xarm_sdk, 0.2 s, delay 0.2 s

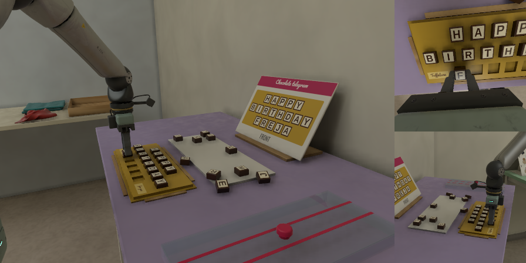R 422 439 35, 0 -1 -100, 0 -100 1, 27. Camera 325 -421 322, 35 90 -27, 93 -38 -4
arm.set_servo_cartesian([421.5, 438.6, 35.5, 179.7, 0.1, -0.1])
arm.set_gripper_position(207)

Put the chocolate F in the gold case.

arm.set_servo_cartesian([421.6, 438.8, 25.4, 179.7, 0.0, -0.1])
arm.set_gripper_position(178)
